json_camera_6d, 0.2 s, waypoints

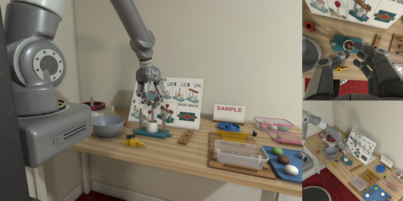R 8 3 841, 16 88 45, 97 -6 -23, 20, tips 0 -21 176, 30 10 177, 0 23 179, -30 13 177. Base. Camera 355, 1 -98 -21
{"arm": {"position": [0.008, 0.003, 0.841], "rotation": [0.180, -0.471, 0.864, 0.971, -0.055, -0.232], "gripper": 0.020, "thumb": [0.000, -0.021, 0.176], "index": [0.030, 0.010, 0.177], "middle": [0.000, 0.023, 0.179], "ring": [-0.030, 0.013, 0.177]}, "base": [0.000, 0.000, 0.000]}

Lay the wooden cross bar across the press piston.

{"arm": {"position": [0.035, 0.010, 0.817], "rotation": [0.215, -0.433, 0.875, 0.967, -0.033, -0.254], "gripper": 0.053, "thumb": [0.000, -0.038, 0.176], "index": [0.030, 0.035, 0.178], "middle": [0.000, 0.038, 0.178], "ring": [-0.030, 0.035, 0.178]}, "base": [0.000, 0.000, 0.000]}
